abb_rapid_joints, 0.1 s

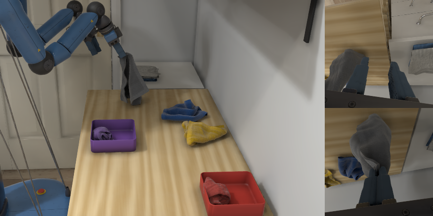R joints -42 19 107 -13 -99 32, 506 99 1032, 48 12 -87, -10 99 8, 4. L joints 30 -12 135 22 -105 -43, 386 302 980, 42 -17 -89, 37 93 0, 37. Torso joints 737. Base. Camera 453 -1630 1590, 13 89 -43, 99 -12 3
T_ROB_R: MoveAbsJ [-42.0,18.7,107.4,-13.4,-99.4,32.2], vmax, fine, tool0;
T_ROB_R: g_MoveTo 4.3;
T_ROB_L: MoveAbsJ [30.1,-12.2,135.1,21.6,-104.6,-42.9], vmax, fine, tool0;
T_ROB_L: g_MoveTo 37.1;
Set_torso [736.6];
Set_base [0.0,0.0,0.0];

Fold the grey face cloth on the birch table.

T_ROB_R: MoveAbsJ [-44.5,16.8,105.3,-13.6,-101.3,34.4], vmax, fine, tool0;
T_ROB_R: g_MoveTo 4.6;
T_ROB_L: MoveAbsJ [29.6,-12.8,135.0,17.8,-103.7,-38.7], vmax, fine, tool0;
Set_base [0.0,-0.1,0.0];
